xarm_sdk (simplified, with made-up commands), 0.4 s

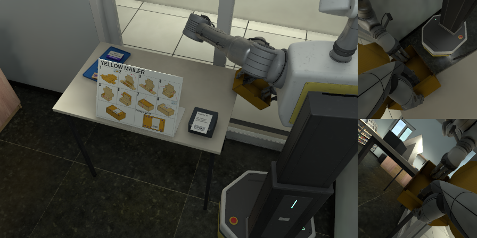R 461 78 711, 11 46 -88, 3 89 46, 4, tips 18 47 133, 26 68 134, 7 67 131, -10 65 130. L 474 242 844, 12 65 -75, 7 74 66, 20, tips 16 -35 133, 25 -71 135, 6 -71 135, -11 -70 131. Base. Camera -788 406 2090, 61 8 -79, 12 -99 -1
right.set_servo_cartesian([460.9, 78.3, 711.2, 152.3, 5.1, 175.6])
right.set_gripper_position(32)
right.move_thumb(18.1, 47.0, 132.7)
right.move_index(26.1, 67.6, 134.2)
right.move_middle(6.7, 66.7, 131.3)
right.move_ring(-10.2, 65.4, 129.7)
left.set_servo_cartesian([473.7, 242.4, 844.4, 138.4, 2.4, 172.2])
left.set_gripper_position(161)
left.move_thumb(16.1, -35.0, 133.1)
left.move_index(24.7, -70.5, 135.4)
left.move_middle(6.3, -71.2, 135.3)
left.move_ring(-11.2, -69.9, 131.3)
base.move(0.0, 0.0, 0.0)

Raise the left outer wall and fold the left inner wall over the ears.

right.set_servo_cartesian([462.1, 65.2, 744.8, 157.8, 4.6, 177.1])
right.set_gripper_position(0)
right.move_thumb(10.8, 78.5, 115.3)
right.move_index(23.6, 52.1, 128.5)
right.move_middle(6.1, 59.0, 128.0)
right.move_ring(-10.2, 62.3, 128.7)
left.set_servo_cartesian([474.7, 244.2, 859.6, 144.1, 2.1, 172.4])
left.set_gripper_position(32)
left.move_thumb(16.1, -45.4, 130.7)
left.move_index(24.0, -61.9, 133.4)
left.move_middle(6.3, -67.7, 134.3)
left.move_ring(-11.2, -67.8, 131.3)
base.move(0.1, 0.1, 0.0)
